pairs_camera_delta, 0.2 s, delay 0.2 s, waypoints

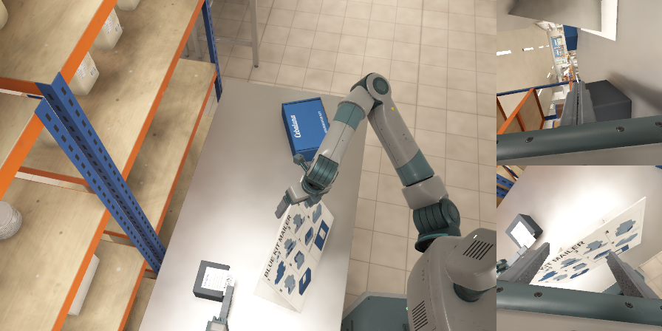R 152 140 1430, -21 48 85, 89 -26 37, 112. L -64 438 1541, 21 -78 59, 3 61 79, 0. Base. Camera 1626, -5 -51 -86

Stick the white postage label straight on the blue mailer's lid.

R: position x=+0 y=+0 z=+0 rotation rx=-0.1 ry=+0.1 rz=+0.1 | L: position x=+8 y=-23 z=-39 rotation rx=+0.0 ry=+0.2 rz=+0.5 | base forward=+0 left=+0 turn_left=+0.0
